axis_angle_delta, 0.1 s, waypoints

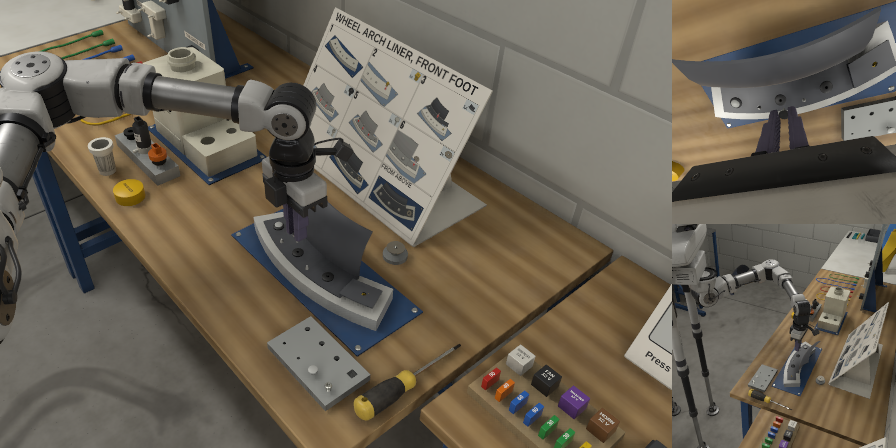R 693 -159 91, 0 0 -100, -42 -91 0, 12. Base. Camera 1 -598 814, 67 35 -66, 46 -89 0

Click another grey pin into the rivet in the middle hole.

position: 0.5 0.3 -1.3; rotation: 0.25 -0.97 -0.05 0.2; gripper: 0.0
base: 0.1 0.0 0.0
